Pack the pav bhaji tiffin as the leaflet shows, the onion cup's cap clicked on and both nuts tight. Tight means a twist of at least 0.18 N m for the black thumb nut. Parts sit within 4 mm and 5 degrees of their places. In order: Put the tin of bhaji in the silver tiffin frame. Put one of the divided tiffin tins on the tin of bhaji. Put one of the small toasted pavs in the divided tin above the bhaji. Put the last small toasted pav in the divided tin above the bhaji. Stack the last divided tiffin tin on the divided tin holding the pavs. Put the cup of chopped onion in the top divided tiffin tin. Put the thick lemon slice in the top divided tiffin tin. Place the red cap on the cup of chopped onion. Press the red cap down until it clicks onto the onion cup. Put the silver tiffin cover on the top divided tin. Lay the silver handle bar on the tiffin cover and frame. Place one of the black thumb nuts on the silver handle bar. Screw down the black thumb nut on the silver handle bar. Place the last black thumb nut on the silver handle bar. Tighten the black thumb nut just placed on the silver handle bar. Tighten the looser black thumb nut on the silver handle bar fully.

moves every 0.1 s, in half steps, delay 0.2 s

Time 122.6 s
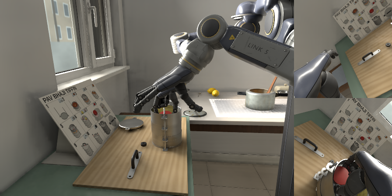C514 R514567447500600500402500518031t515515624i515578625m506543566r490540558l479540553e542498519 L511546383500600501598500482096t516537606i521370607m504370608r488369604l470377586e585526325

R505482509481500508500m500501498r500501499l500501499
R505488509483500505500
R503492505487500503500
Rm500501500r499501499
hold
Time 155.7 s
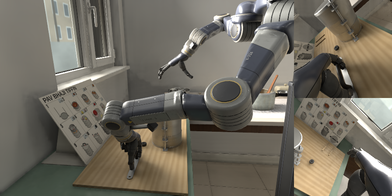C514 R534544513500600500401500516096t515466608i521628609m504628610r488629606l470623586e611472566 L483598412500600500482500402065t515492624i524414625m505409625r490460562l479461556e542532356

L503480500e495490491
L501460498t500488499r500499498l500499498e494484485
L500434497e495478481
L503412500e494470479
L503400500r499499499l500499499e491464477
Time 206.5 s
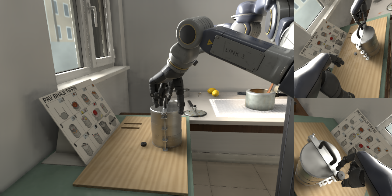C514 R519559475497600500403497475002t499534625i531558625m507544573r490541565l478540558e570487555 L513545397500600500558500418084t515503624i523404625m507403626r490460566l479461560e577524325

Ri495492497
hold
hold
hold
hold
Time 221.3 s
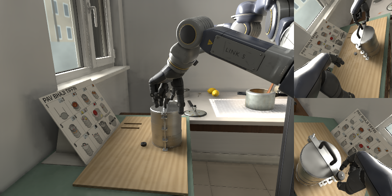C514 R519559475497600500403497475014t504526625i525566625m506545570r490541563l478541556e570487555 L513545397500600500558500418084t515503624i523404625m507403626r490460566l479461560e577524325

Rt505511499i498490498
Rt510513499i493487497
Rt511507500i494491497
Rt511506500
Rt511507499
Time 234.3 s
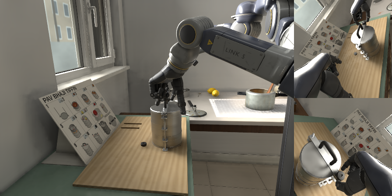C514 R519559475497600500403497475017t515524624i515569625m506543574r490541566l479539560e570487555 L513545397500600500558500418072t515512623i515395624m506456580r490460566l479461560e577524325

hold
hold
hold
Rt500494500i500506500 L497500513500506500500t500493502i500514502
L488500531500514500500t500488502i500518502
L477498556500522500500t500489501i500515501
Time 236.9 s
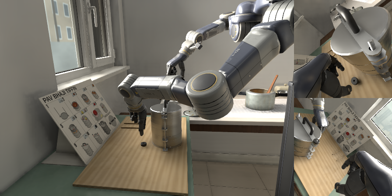C514 R534545513500600500403500475026t515518624i515575626m506543574r490541566l479539560e620470565 L490584449500600500488500401027t515483625i515424625m506456574r491460566l479461559e535529366

hold
hold
R501498496
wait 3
L501510498
L501524498
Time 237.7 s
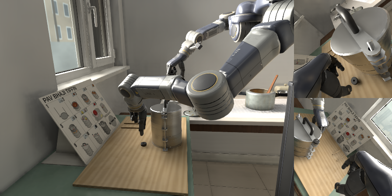C514 R533545513500600500403500475026t515518624i515575626m506543574r490541566l479539560e619470565 L490584448500600500488500401027t515483625i515424625m506456574r491460566l479461559e535529366

L503538500e501508508
L503546500
L501546498
L501540498
L501530498
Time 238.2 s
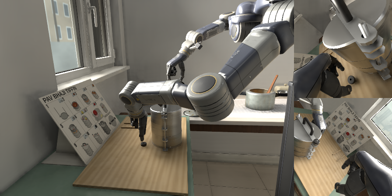C514 R533545513500600500403500476026t515518624i515575626m506543574r490541566l479539560e619470565 L490594449500600500488500401027t515483625i515424625m506456574r491460566l479461559e536532368

L503524497
L503512497
hold
hold
hold
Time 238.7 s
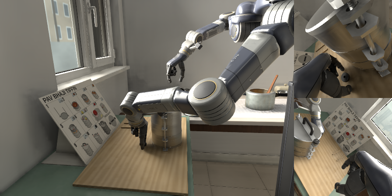C514 R533545513500600500403500476026t515518624i515575626m506543574r490541566l479539560e619470565 L490600448500600500488500401027t515483625i515424625m506456574r491460566l479461559e537534370

Lt500494500i500505500
hold
Li500505500
Lt499495500i499505500
Lt499495500i499505500
Lt500495500i500505500
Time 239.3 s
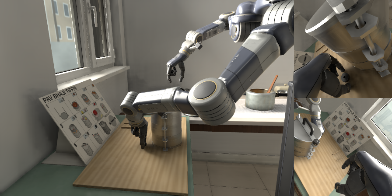C514 R533545513500600500403500476026t515518624i515575626m506543574r490541566l479539560e619470565 L490600448500600500488500401019t516477625i516429625m506456574r491460566l479461559e537534370

L501500498t500494500i500506500
Lt500494500i500506500
Lt500498499i500502499
Lt501494498i501506498m500500499r499500499
Lt501490497i502510497m500500497r500500497l500500498
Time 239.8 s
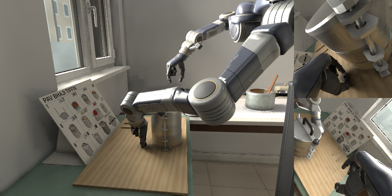C514 R534545513500600500403500476026t515518624i515575626m506543574r490541566l479539560e619470565 L490600448500600500488500401011t515472625i515435626m506456574r491460566l479461559e537534370

Lt501488497i502511497r500500497l501500497
Lm500500497r500500497
Lt501488497i501511497m500500497r500500497l501499497
Lm500500497r500500497
hold
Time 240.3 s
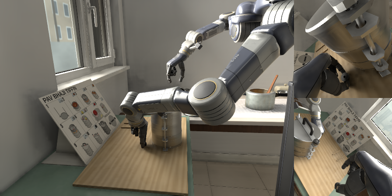C514 R533545513500600500403500476026t515518624i515575626m506543574r490541566l479539560e619470565 L490600448500600500488500401010t515471624i516436625m506456571r490460562l479461556e537534370

Lm500500497r500500497l500500498
Rt504502501i500504500m500500501
Rt528515499i501522498m499499515r500499504l500500501
Rt548537486i505542491m497529545r498509534l500500514 Lm500500497r499499498l500499498
Rt547556469i509555478m497582543r494551554l493522540
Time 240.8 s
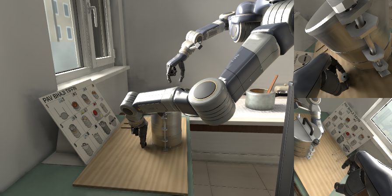C514 R533545513500600500403500476026t524522625i515582625m506542579r490540567l479539560e619470565 L490600448500600500488500401010t515471624i515436625m506456567r491460558l479460553e537535370

Rt521564457i509541477m499602513r493595531l483565536
Rt493552462i507522483m501575485r495588500l481577512 Lm500499498r500499499l500499499
Ri503510490l487556489
Rt491509494i500501500m500506495
Rt497494505i494477518m499479513r500494504l499503497 Lr500498499
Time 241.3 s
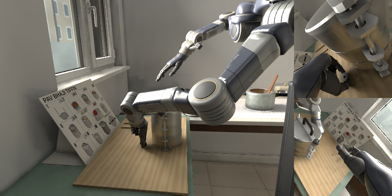C514 R533545513500600500403500475029t565597578i526639601m504645610r483632609l461607598e619470565 L490600448500600500488500401010t515471624i515436625m506455563r490459556l478459551e537534370

Rt494479512i491446529m499431515r502451516l502480511
Rt484465512i492421521m501404481r505412494l511439507
Rt472457502i497432507m503425454r506419461l517426478
Rt473464495i501458497m502467455r506456448l513448458
Rt481477495i501488498r502489466l509483464
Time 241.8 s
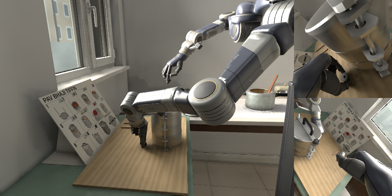C514 R534545513500600500403500476000t542569588i516564628m505550597r488551600l469556597e619470565 L490600448500600500488500401010t515471624i515436625m506455563r490457556l478458551e537535370

Rt490489496i500498500m500499493
Ri500497499l501500495
R503492497499498502500t497498498i500498499m500500499l500500498 L501490498500498500500
R499478494497492503500i500497499 L501476498500492500500
R490472474495482503500e495524506 L501450498500484500500
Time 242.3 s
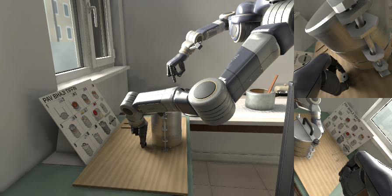C514 R534545513500600500403500475000t522546581i517550625m506543574r490540566l478539560e619470565 L490600448500600500488500401011t515471624i515436625m506455563r490457556l478458551e537535370

R476478441492472504500i500498499e456544513 L501420498500474500500e496478463
R460488416489466507500i500499500e422540511 L501402498500466500500e494468459
R453496405491466508500e404534504 L501396498500464500500e492466462
R451498401490466510500e400536496 L501392498500464500500e488464470
R453498400490464510500e401540489 L504392498500464500500e485460477
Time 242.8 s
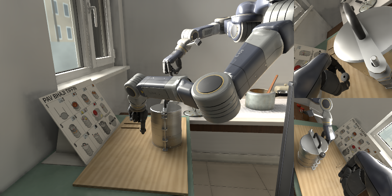C514 R527540499496600492411493455000t521545581i517548624m506543574r490540566l478539560e612476566 L490581449500600500510500401010t515471624i515436625m506455563r490457556l478458551e537530362

R454498401490464512500e401542482 L503390500500464500500e483456483
R454500401490466512500e405544474 L503392500501462498500e479454491
R456506408490466512500e413552468 L507396498501462498500e479452494
R460518419491466514500e427566463 L512404494500464500500
R469540436493468515500e450580467 L526422487500464500500
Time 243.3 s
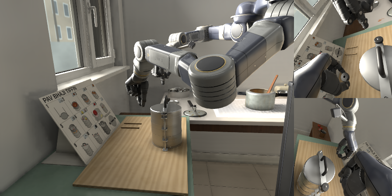C514 R512540469491598480435479427000t521544581i517548624m506543574r490540566l478539560e581489561 L490549448499600500547500412010t515471624i515436625m506455563r490457556l478458551e532516355

R481562456493468515500e476596470 L543444479500462500500
R492566475493472512500e495592475 L549464475500466500500
R498552490494482511500e507568482 L544482481498476499500
R501532498496490507500 L537496483500484497500
R502514501 L534502484501486498500
